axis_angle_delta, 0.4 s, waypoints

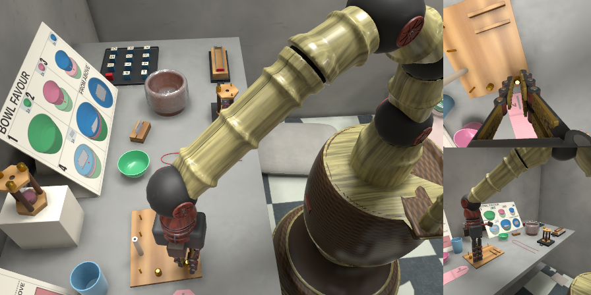R 575 261 47, 0 0 -100, -98 18 0, 12. Camera 520 569 801, -5 -64 -77, -100 8 0

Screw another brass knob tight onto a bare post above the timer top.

position: -0.1 -1.0 9.0; rotation: -1.00 0.06 -0.04 0.4; gripper: 0.0
